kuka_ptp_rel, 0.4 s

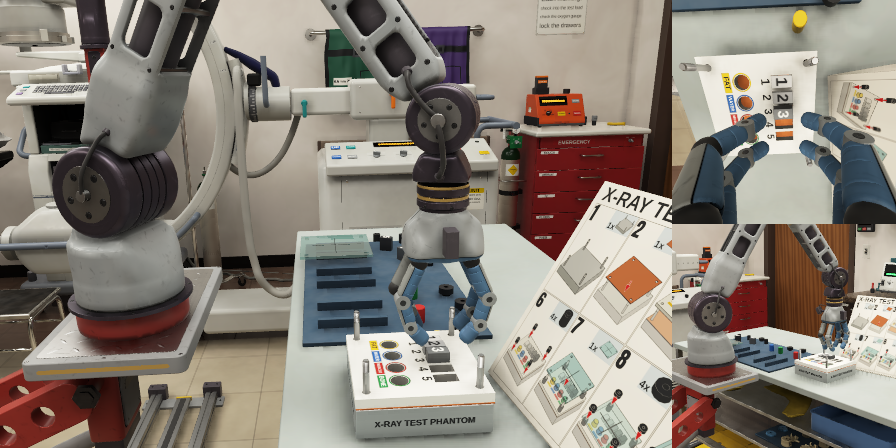R joints 22 23 121 0 35 -20, 699 -172 107, 1 -1 -100, 100 -4 1, 37, tips 18 -27 146, 18 27 146, -18 26 147, -18 -26 146. Torso joints 425. Base. Camera 540 -774 405, 5 96 -26, 100 -6 -3

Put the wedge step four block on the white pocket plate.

PTP_REL {A1 -12.95, A2 -3.18, A3 2.24, A4 -5.27, A5 1.66, A6 27.19}
GRIP(37.1)
